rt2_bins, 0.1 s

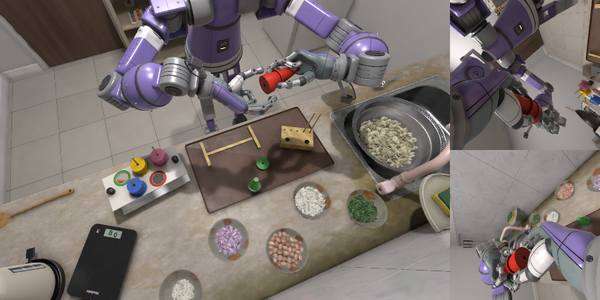R 467 -32 399, -17 98 -1, 81 14 -57, 60, tips 15 9 124, 24 84 125, 6 84 125, -10 40 66. L 459 3 398, 12 -99 -1, 98 11 19, 33, tips 13 -22 124, 23 -69 125, 6 -71 125, -10 -43 56. Base. Camera 814 -256 855, -42 13 -90, 34 94 -2

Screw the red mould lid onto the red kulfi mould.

0 128 128 128 130 112 128 117 128 130 128 128 126 128 128 126 128 128 128 128 128 128 128 122 161 127 208 128 128 128 128 128 128 128 128 128 128 128 128 128 128 128
